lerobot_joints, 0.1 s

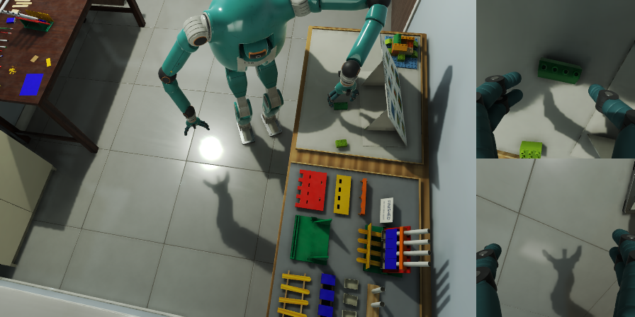R joints 8 44 -59 59 -150 17 132, 72 -418 339, 0 -1 -100, 1 100 -1, 126, tips 0 -75 146, 12 74 147, -12 74 147. L joints 108 84 -100 113 -85 67 131, 456 309 849, 1 0 -100, 13 99 0, 79, tips 0 48 146, 12 -48 146, -12 -48 147. Torso joints 426. Base. Camera 1244 -280 2304, -42 3 -91, 28 95 -10
{"right_j1.pos": 8.3, "right_j2.pos": 43.8, "right_j3.pos": -59.1, "right_j4.pos": 58.7, "right_j5.pos": -150.1, "right_j6.pos": 17.4, "right_j7.pos": 131.7, "right_grip.pos": 100, "right_thumb_x.pos": 0.0, "right_thumb_y.pos": -74.9, "right_thumb_z.pos": 145.6, "right_index_x.pos": 11.5, "right_index_y.pos": 73.7, "right_index_z.pos": 146.7, "right_middle_x.pos": -11.5, "right_middle_y.pos": 73.7, "right_middle_z.pos": 146.7, "left_j1.pos": 107.8, "left_j2.pos": 84.5, "left_j3.pos": -99.9, "left_j4.pos": 112.6, "left_j5.pos": -85.0, "left_j6.pos": 66.7, "left_j7.pos": 131.4, "left_grip.pos": 63, "left_thumb_x.pos": 0.0, "left_thumb_y.pos": 48.4, "left_thumb_z.pos": 145.8, "left_index_x.pos": 11.5, "left_index_y.pos": -47.8, "left_index_z.pos": 146.5, "left_middle_x.pos": -11.5, "left_middle_y.pos": -47.7, "left_middle_z.pos": 146.8, "t1.pos": 425.6, "forward.pos": 0.0, "left.pos": 0.0, "turn_left.pos": 0.0}

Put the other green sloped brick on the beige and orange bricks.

{"right_j1.pos": 8.3, "right_j2.pos": 43.8, "right_j3.pos": -59.1, "right_j4.pos": 58.7, "right_j5.pos": -150.1, "right_j6.pos": 17.4, "right_j7.pos": 131.7, "right_grip.pos": 100, "right_thumb_x.pos": 0.0, "right_thumb_y.pos": -74.9, "right_thumb_z.pos": 145.6, "right_index_x.pos": 11.5, "right_index_y.pos": 73.6, "right_index_z.pos": 146.8, "right_middle_x.pos": -11.5, "right_middle_y.pos": 73.6, "right_middle_z.pos": 146.8, "left_j1.pos": 106.7, "left_j2.pos": 84.2, "left_j3.pos": -100.1, "left_j4.pos": 112.3, "left_j5.pos": -85.7, "left_j6.pos": 65.9, "left_j7.pos": 131.2, "left_grip.pos": 62, "left_thumb_x.pos": 0.0, "left_thumb_y.pos": 48.8, "left_thumb_z.pos": 145.8, "left_index_x.pos": 11.5, "left_index_y.pos": -48.0, "left_index_z.pos": 146.4, "left_middle_x.pos": -11.5, "left_middle_y.pos": -48.2, "left_middle_z.pos": 146.9, "t1.pos": 425.6, "forward.pos": 0.0, "left.pos": 0.0, "turn_left.pos": 0.0}
